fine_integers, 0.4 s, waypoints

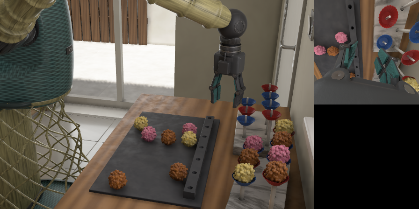R 830 -262 167, 1 0 -100, 94 -33 1, 59. Base. Camera 841 -1386 627, -18 90 -40, 98 20 0
83026,-26206,16749,25590,18127,97,5928,0,0,0

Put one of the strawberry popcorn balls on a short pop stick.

72297,-23752,10380,23185,21263,133,5929,-10,2,-2
